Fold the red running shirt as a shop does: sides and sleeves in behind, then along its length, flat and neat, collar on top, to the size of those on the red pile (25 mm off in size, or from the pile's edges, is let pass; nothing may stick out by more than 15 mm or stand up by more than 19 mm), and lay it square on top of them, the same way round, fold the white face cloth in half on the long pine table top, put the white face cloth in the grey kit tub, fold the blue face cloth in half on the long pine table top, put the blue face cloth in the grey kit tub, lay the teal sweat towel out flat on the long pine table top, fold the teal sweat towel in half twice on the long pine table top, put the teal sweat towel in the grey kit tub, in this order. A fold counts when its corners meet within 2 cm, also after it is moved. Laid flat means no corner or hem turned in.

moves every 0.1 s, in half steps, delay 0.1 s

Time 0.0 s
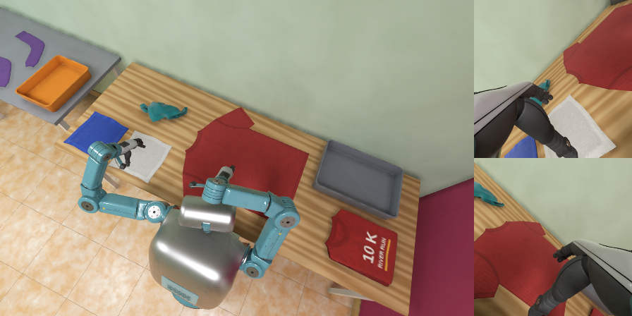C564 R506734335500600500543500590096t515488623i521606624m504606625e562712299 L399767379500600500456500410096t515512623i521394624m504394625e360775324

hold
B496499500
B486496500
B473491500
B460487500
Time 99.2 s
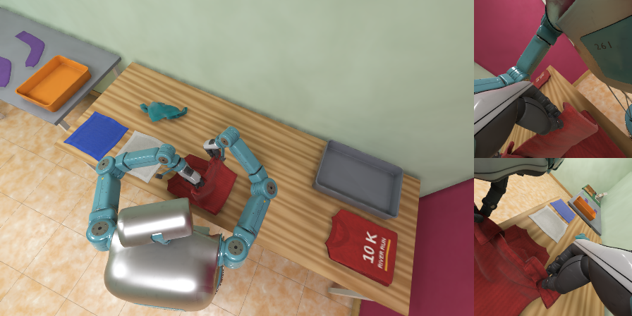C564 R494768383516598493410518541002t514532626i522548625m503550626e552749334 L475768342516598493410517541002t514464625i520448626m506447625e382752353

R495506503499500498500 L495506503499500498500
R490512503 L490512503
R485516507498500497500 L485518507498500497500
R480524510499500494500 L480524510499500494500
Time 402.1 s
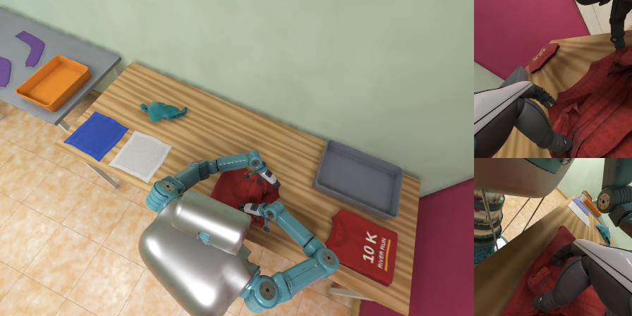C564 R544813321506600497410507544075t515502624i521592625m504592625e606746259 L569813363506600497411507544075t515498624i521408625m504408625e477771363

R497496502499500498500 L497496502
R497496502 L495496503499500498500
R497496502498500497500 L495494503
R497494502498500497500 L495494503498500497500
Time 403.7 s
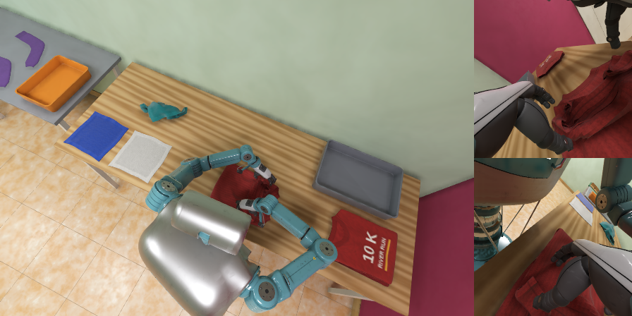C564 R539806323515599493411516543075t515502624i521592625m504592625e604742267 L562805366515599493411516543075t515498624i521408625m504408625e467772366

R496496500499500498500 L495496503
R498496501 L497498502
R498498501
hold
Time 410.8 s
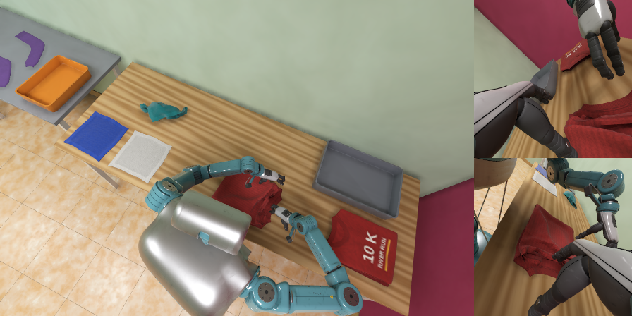C564 R578797311505600493444509582096t515488623i521602626m504606625e614732230 L569794359522598499402522502096t515512623i521394624m504394626e468778359

R501500509502518503500 L470502509495484503500
R502500511502518503500 L470502509494484501500
R500500512502518503500 L466502506494484501500
R497500514502520503500 L466502506496484500500
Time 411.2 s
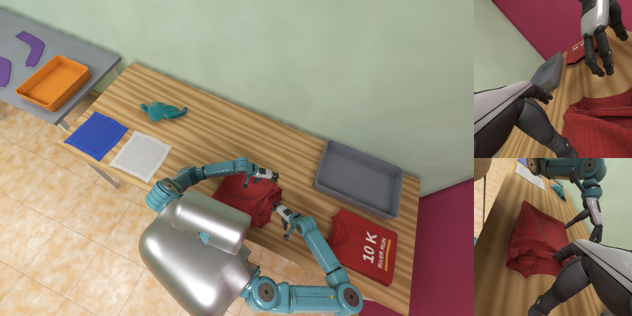C564 R579797313501600494456506590096t515488623i521602626m504606625e614732229 L562794361520598498403520489096t515512623i521394624m504394626e462780358

R495500515502520503500 L464504506497484502500
R495500515502518503500 L462504507495484503500
R493500516500518504500 L464504506494484501500
R492500517500518504500 L462504507494484501500e466506495
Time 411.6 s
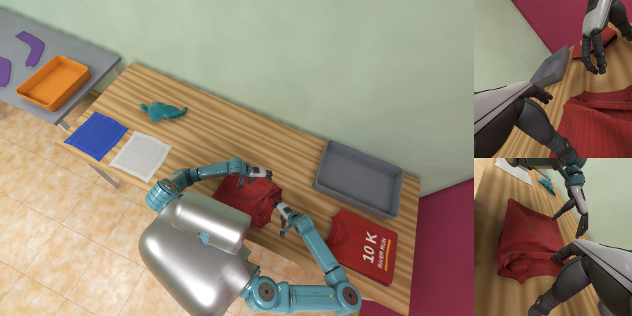C564 R578796316498600495469504595096t515488623i521602626m504606625e614733230 L554795362520598497404519477096t515512623i521394624m504394626e456782356

R493500519502518503500 L461504505494482501500e465504496
R493500519502518503500 L461504505496482500500e467506492
R491502520502518503500 L461506505497484502500
R489502521502518503500 L461506505495484503500
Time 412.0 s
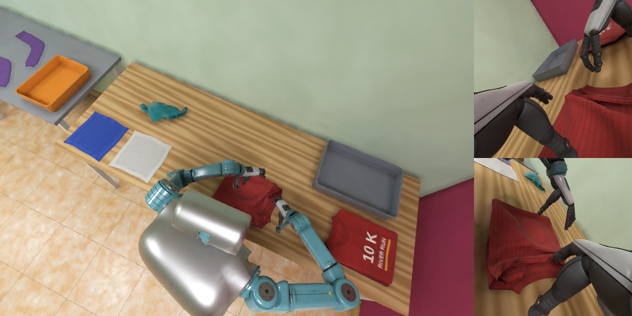C564 R576796320494600496480503598096t515488623i521602626m504606625e613735233 L547795363520598496408517466096t515512623i521394624m504394626e449784355

R489500521502520503500 L461506505494484501500
R488500519502520503500 L461506505494484501500
R488502519502518503500 L463506504494484501500
R486502520501518502500 L464506503494484501500
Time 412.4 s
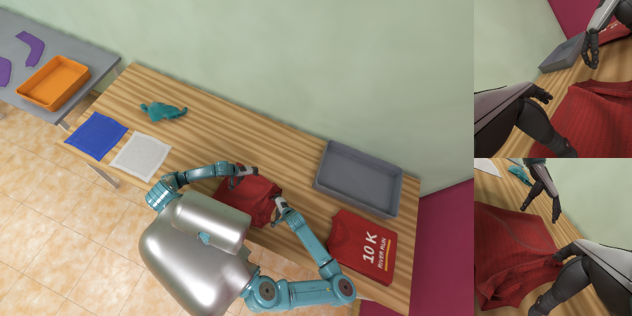C564 R574797324491600499496501600096t515488623i521602626m504606625e613738237 L538797364519598494413514453096t515512623i521394624m504394626e442785352

R486500520499518503500 L464506503494484501500
R486500520500518504500 L465506505497482502500
R486502520502518503500 L467506504497482502500
R485502521502518503500 L469508503494484501500
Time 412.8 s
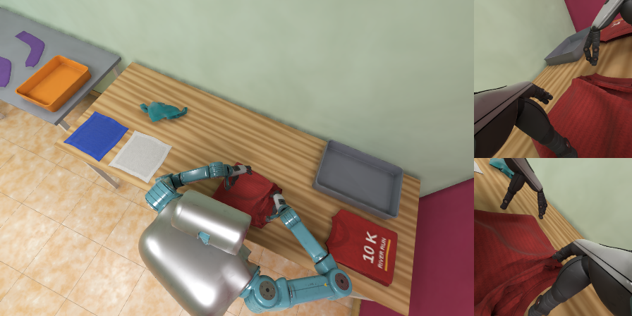C564 R571797329488599500509501600096t515488623i521602626m504606625e612742241 L530798365519598492419512442096t515512623i521394624m504394626e436786349

R485500521502520503500e492510526 L469508503494484501500
R484500519502520503500 L472506503494484501500
R484502517502518503500 L473506502496484500500
R484502517502518503500 L478508502495484503500
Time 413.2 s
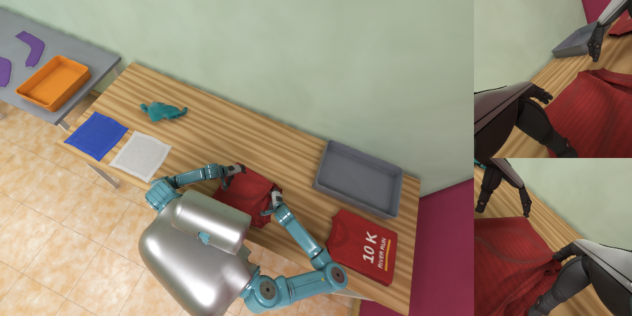C564 R567797333486599504523500597096t515488623i521602626m504606625e610744247 L524799365520598491427508432096t515512623i521394624m504394626e431786346

R484502517502518503500 L479508504495482503500
R484502517502518503500 L480508503494482501500
R485502514502518503500 L484508500496484500500
R485500514502518503500 L488506500496484500500
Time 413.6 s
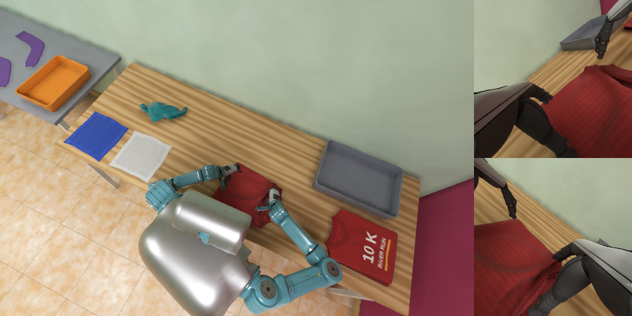C564 R564797336484599506534499594096t515488623i521602626m504606625e607748251 L520801366520597490435505424096t515512623i521394624m504394626e429787342

R484500512500520504500 L491506501494484501500
R482502513499518503500 L491508501494484501500
R477506516501514502500 L494512501497488502500
R473508517501508502500 L497514499498492501500
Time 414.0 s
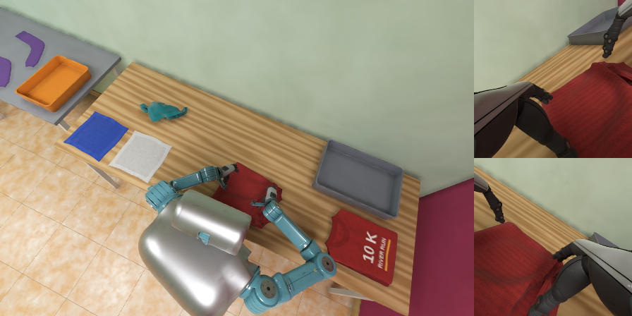C564 R560798340482598510548500588096t515488623i521602626m504606625e604752256 L517802366521597488445501416096t515512623i521394624m504394626e429788339

R472514515500504500500 L500516500
R472518515e483510526 L500516500
R476518515e486508523 L500514500
R479518512e487510517 L500512500
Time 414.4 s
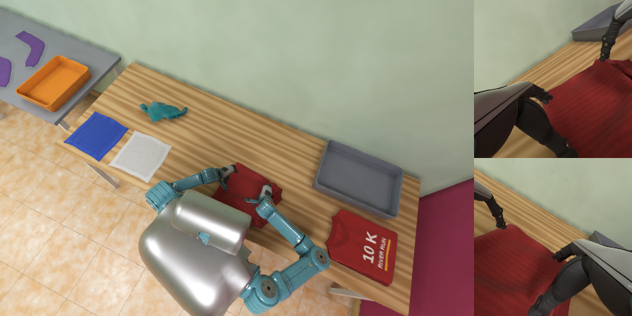C564 R555800343482598511552500586096t515488623i521602626m504606625e600755262 L517805366521597488448500414096t515512623i521394624m504394626e428789337

R483516510 L500510500
R484514508 L500510500
R488512507 L500508500
R490510506 L500508500
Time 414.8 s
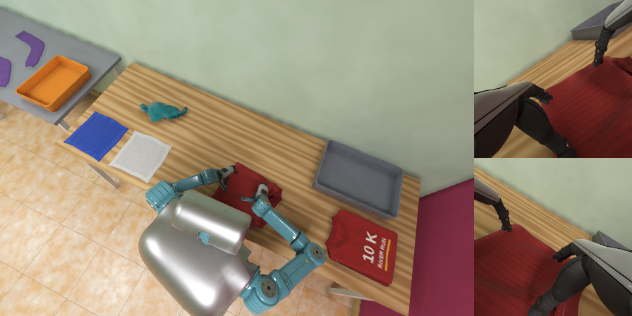C564 R551804345482598511552500586096t515488623i521602626m504606625e597757265 L517808366521597488448500414096t515512623i521394624m504394626e427789336

R493506504
hold
R498502501 L500500500
hold
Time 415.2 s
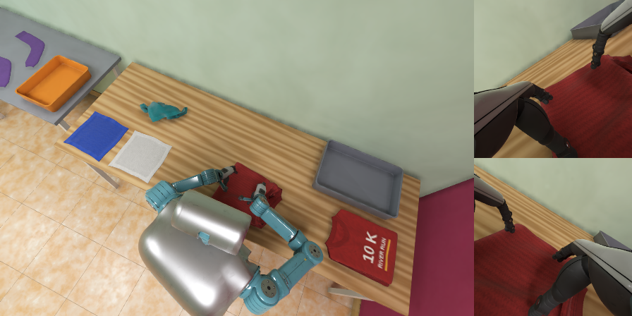C564 R549805346482598511552500586096t515488623i521602626m504606625e596758266 L517809366521597488448500414096t515512623i521394624m504394626e427789335

R500500500
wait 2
R500502500 L500504500
R500506500 L500508500
R498512501 L500514500
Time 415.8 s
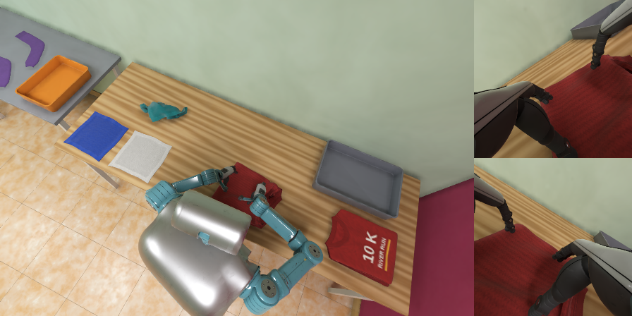C564 R549805346482598511552500586096t515488623i521602626m504606625e596758266 L517809366521597488448500414096t515512623i521394624m504394626e427789335

R498518501 L500518500
R498520501 L500520500
R497520499 L500520500
R497520499 L502520499
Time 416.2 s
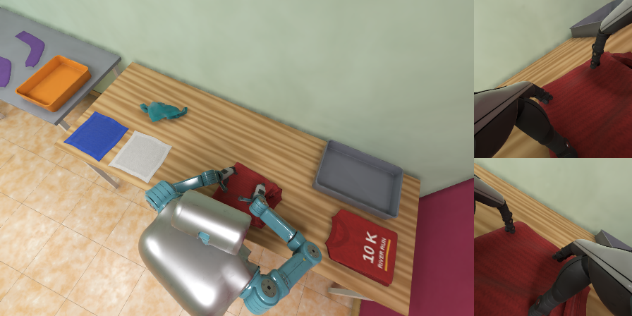C564 R549809346483598511552500586096t515488623i521602626m504606625e595760266 L517813366521597488448500414096t515512623i521394624m504394626e426789334

R498520501 L500522500
R498520501 L500522500
R498520501 L500520500
R498514501 L500516500
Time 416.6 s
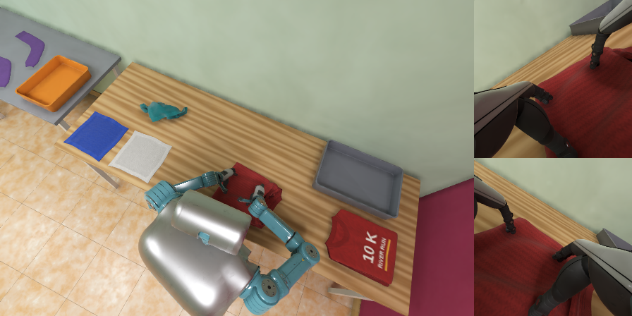C564 R549813347482598511552500586096t515488623i521602626m504606625e594762266 L517817366521597488448500414096t515512623i521394624m504394625e425789333

R499508503 L500510500
hold
R500502500
L499504498t501500500
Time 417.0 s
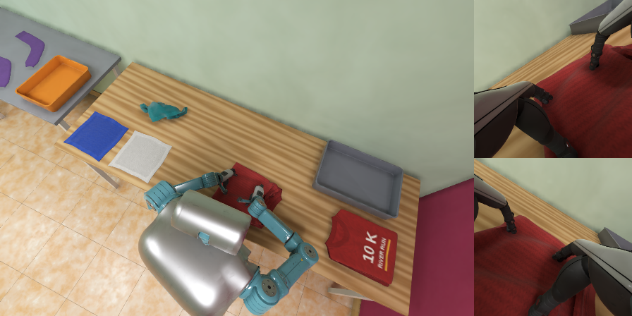C564 R548815347482598511552500586096t515488623i521602626m504606625e593763266 L517819366521597488448501414096t515513623i521394624m504393625e425789332

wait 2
Lm500501500
Lt500499500
R502500499
R505500497
R511502495
R515502493e513492490
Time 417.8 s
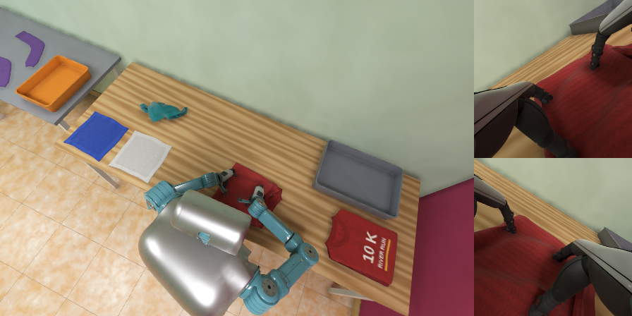C564 R549815346483598511552500586096t515488623i521602626m504606625e593763265 L517819366521597488448501414096t515512623i521394624m504393625e425789332

R519502489e517490485
R526500484
R529502482
R530502484 Lm499502501
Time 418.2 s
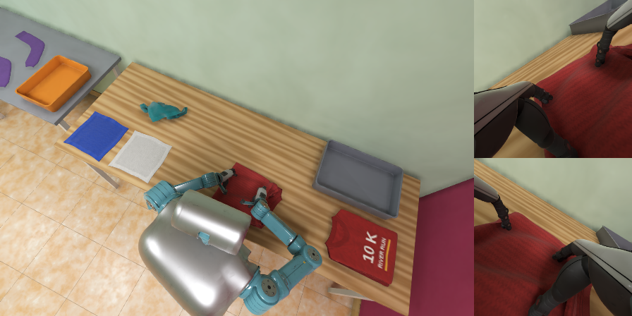C564 R553815344482598511552500586096t515488623i521602626m504606625e596761262 L517819366521597488448501414096t515512623i521394624m504393625e425789332

R530504484 Lt500499500
R530502484 Lt500498500
R529502482
R529502482 Lt501498500
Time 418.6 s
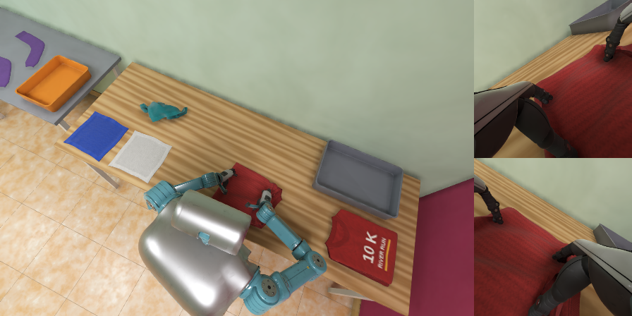C564 R559816341483598511552500586096t515488623i521602626m504606625e600760256 L517819366521597488448501414096t515512623i521394624m504393625e425789332

R528504485 Lt501498500
R530504484e514486477 Lt501497501
R528502485 Lt500497501
R528500485
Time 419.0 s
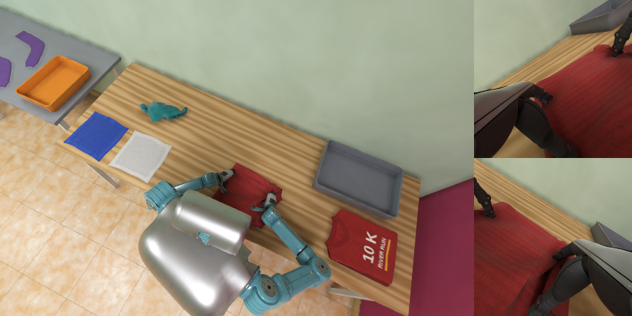C564 R564816338482598511552500586096t515488623i521602626m504606625e602758251 L517819366521597488448501415096t516510623i521394624m504393625e425789332

R526502484
R526502484
R524502485
R525502487
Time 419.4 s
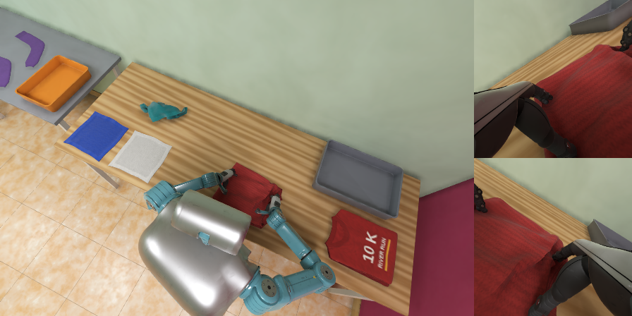C564 R571816334483598511552500586096t515488623i521602626m504606625e605756246 L517819366521597488448501415096t516508623i521394624m504394625e425789332

R523502488
R525502487 Lm500502501
R522502487 Lt499500500
R522502487
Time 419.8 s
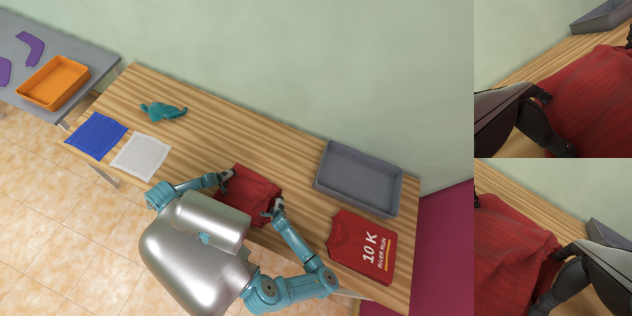C564 R576817331482598511552500586096t515488623i521602626m504606625e606754242 L517819366521597488448501415096t516507623i521394624m504394625e425789332

R521502488
R520500490
R518500491
R516500492e505488490
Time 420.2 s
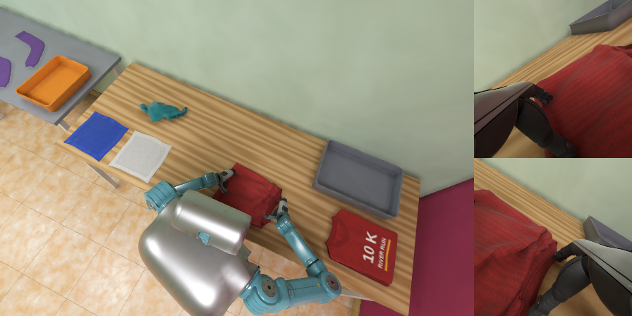C564 R580817329482598511552500586096t515488623i521602626m504606625e607753238 L517819366521597488448501414096t516508623i521394624m504394626e425789332

R514496492e506486491
R510490494 Lm500501500
R509482495
R509474495
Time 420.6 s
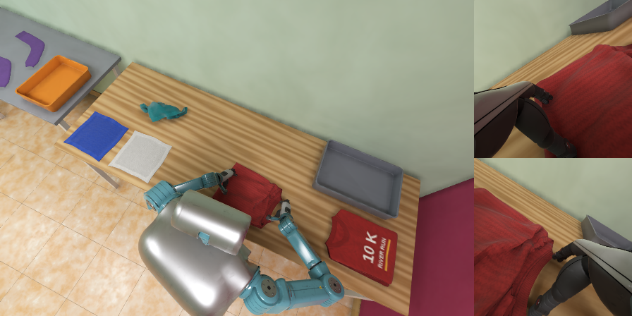C564 R583816327483598511552500586096t515488623i521602626m504606625e608751236 L517819366521597488448501414096t516508623i521394624m504394626e425789332

R507472496
R504474500
R503482501
R500488500
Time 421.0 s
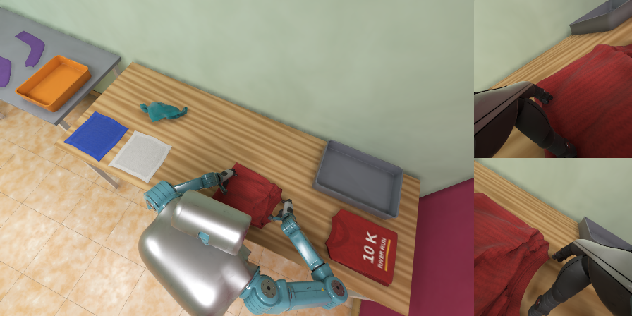C564 R584811326483598511552500586096t515488623i521602626m504606625e610748234 L517819366521597488448501414096t516508623i521394624m504394625e425789332

R502494499
hold
hold
hold
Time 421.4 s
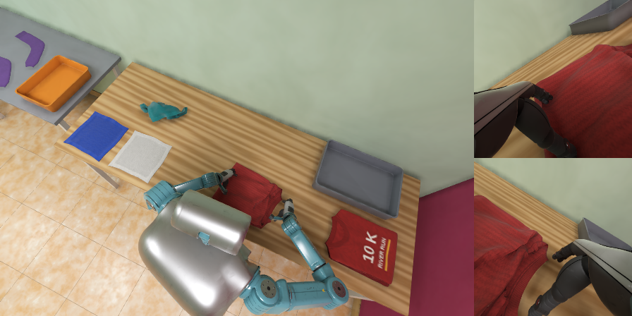C564 R585809326483598511552500586096t515488623i521602626m504606625e610747234 L517819366521597488448501414096t516508623i521394624m504394625e425789332

Lm499502500
hold
hold
hold
Lm500501501
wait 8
Lm499502501
hold
hold
hold
Lm500502500
hold
Lt500500499
hold
hold
hold
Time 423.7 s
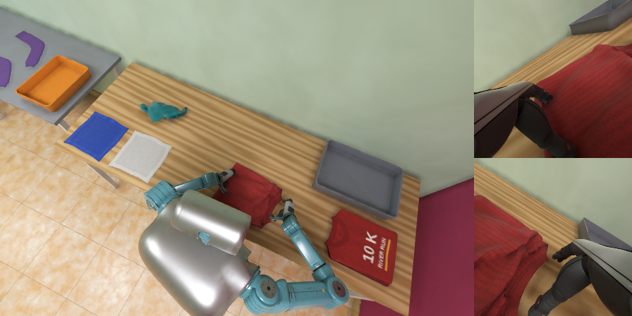C564 R585809326483598511552500586096t515488623i521602626m504606625e610747234 L517819366521597488448501414096t516508622i521394624m504394625e425789332

Lt500499501
hold
Lm500501501
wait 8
Lm500502500
hold
hold
hold
hold
Lm499502500
hold
hold
hold
hold
hold
Lm500501501
hold
hold
Lm500502501
hold
hold
hold
hold
hold
hold
hold
Lm499502501
hold
hold
hold
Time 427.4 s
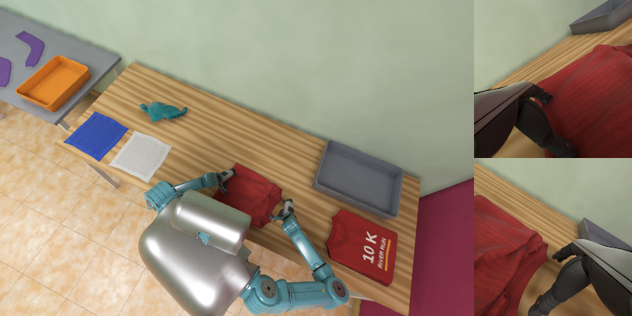C564 R585809326483598511552500586096t515488623i521602626m504606625e610747234 L517819366521597488448501414096t516508623i521394624m504394625e425789332

Lm500502500
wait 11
Lm500501500
hold
hold
R499500503t500504501i500498500m500495500
R500498504500496500500
R501496506502494499500t500504501m500495500 Lm499502501
R502494508502490496500t500507501m500495500
R500492512501486495500t500506500m500495500
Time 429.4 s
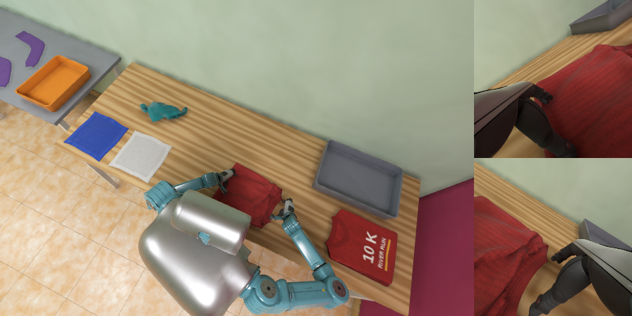C564 R585809327483598511550499587092t515492624i521596627m504601625e610746234 L517819366521597488448501414096t516508623i521394624m504393625e425789332

R500490516501484495500i500505498m500495500
R503490520503480493500t500503500i500508498m500495500 Lm500502501
R504490521505476492500t500505500m500495500
R503488524504472491500t500505500m500495500
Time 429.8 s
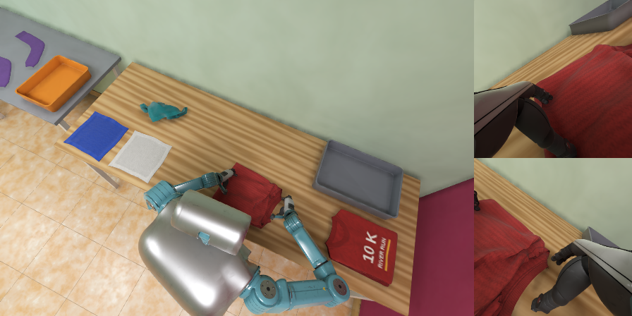C564 R585807330486598510539496592083t515498624i521597627m504595625e611745236 L517819366521597488448501414096t516508623i521394624m504393625e425789332

R502486527505470490500t500504500m500495500e506478522
R502488529504468488500t500504500m500495500
R500490528504466488500t500504500m500495500
R499492529504466488500t500504500m500495500
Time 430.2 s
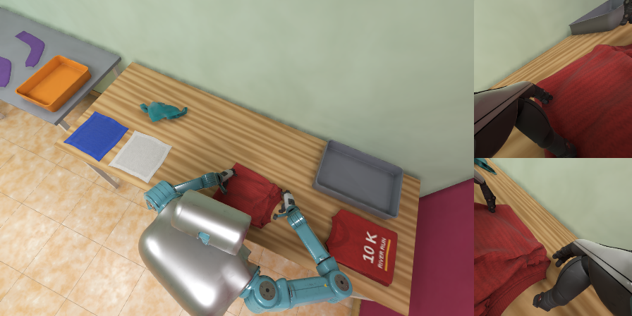C564 R586805334490599511521491597078t515503624i521603625m504590625e612741240 L517819366521597488448501414096t516508623i521394624m504393626e425789332

R498494527505466490500t500504500m500495500
R498496527505464490500t500504500m500495500 Lm500502500
R499498526505464490500t500504500m500495500
R497502525504464495500t500503500m500495500
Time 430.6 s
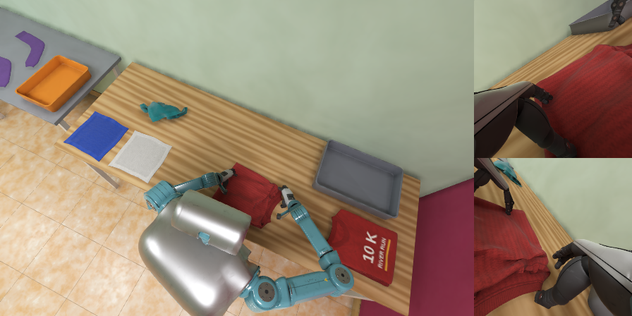C564 R585803341496599513491487599069t515509624i521603625m504583625e612736246 L517819366521597488448501414096t516508623i521394624m504394625e425789332

R496504528503464501500t500503500m500495500
R498506532503466501500t500503500m500495500
R498506532504466500500t500503500m500495500e489514535
R494508529504464502500t500503500m500495500e484542528
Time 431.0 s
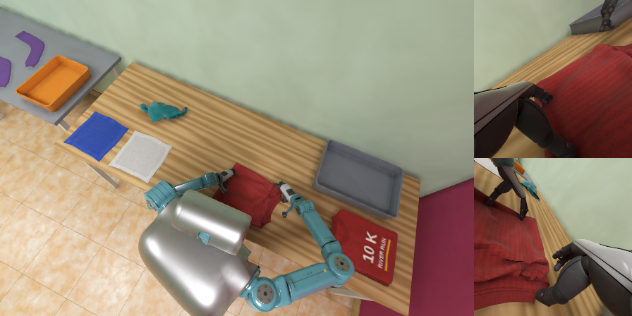C564 R585803346495599514469485594063t515512624i521603625m504577625e612731254 L517819366521597488448501414096t516508623i521394624m504394625e425789332

R492510529504462502500t500503500m500495500e479550527
R489512525504462502500t500503500m500495500
R492512521504464502500t500503500m500495500
R494512518503464501500t500503500m500495500
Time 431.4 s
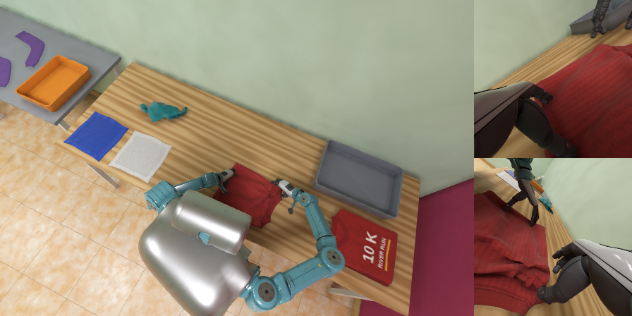C564 R583805353489598515444482581056t515516624i521603625m504570625e607740261 L517819366521597488448501414096t516508623i521394624m504394625e425789332

R497512514504466500500m500495500
R497514507503476501500t500503500m500495500 Lm499502501
R497516502m500495500
R498516501500498500500t500503500m500495500
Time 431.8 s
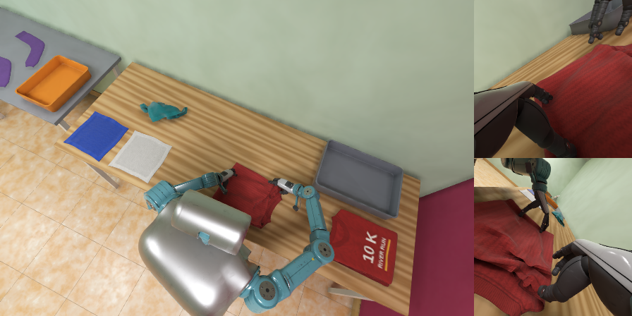C564 R582808356484598514427479565050t515519624i521603625m504564625e602746268 L517819366521597488448501414096t516508623i521394624m504394625e425789332

R499518503t500503500m500495500
R498518501t500503500m500495500
R498518501t500503500
R500518500t500503500
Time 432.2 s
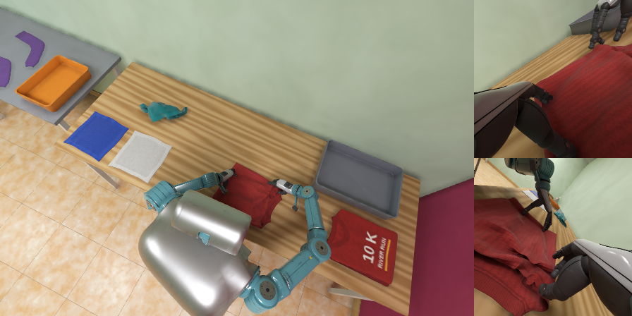C564 R581812356484598513427479564043t516522625i521603625m504558626e600748270 L517819366521597488448501414096t516508623i521394624m504393625e425789332

R500518500t500503500
R500516500t500504500
R501512502
R499510503t499504500
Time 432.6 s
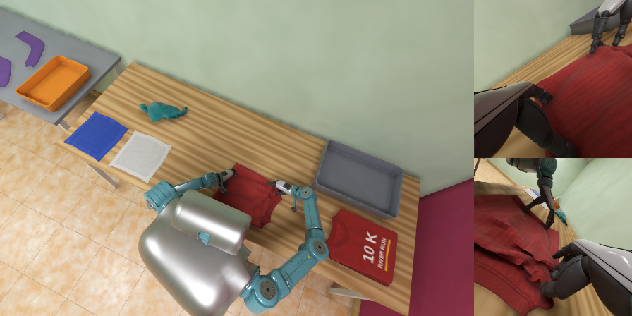C564 R582815356484598513427479565039t516526625i521603625m504556625e599750270 L517819366521597488448501414096t516508623i521394624m504393625e425789332

R498508501t499504500 Lm500503500
R500506500t500504500
Rt500503500
R500502500t500503500 Lm500502501
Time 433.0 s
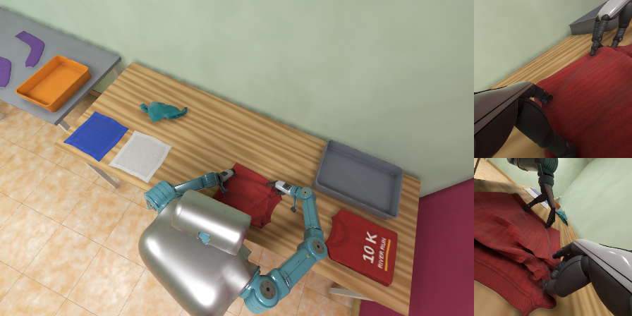C564 R581817356484598513427479565035t515530625i521603625m504556625e598751271 L517819366521597488448501414096t516508623i521394624m504394625e425789332

Rt500504500
hold
Rt500504500
Rt500500499
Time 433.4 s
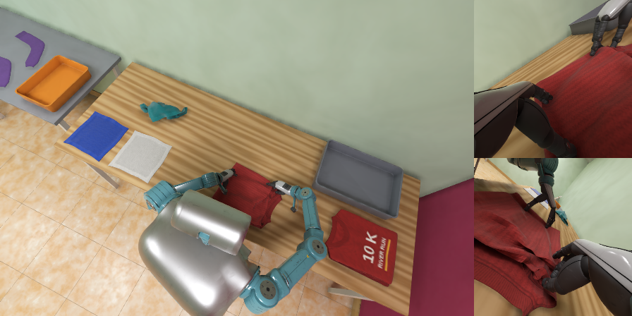C564 R581817356484598513427479565030t515534625i521603625m504556625e598751271 L517819366521597488448501414096t516508623i521394624m504394625e425789332

Rt501510496i500492502m500495498
Rt502520492i500485504m500492497
R502500499t503525489i500481503m500491495
R503500498t502518492
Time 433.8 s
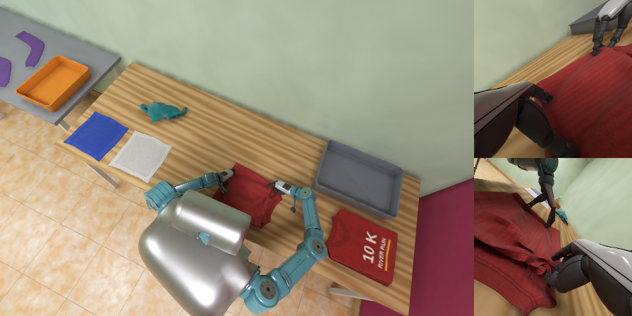C564 R581817356484598513427479565016t516543621i521596627m504552624e598751271 L517819366521597488448501414096t516508623i521394624m504394625e425789332

R510502497t500511495i500492501
R513502494t499503499m501496499
R514502492i500497500
R515500491m500497500
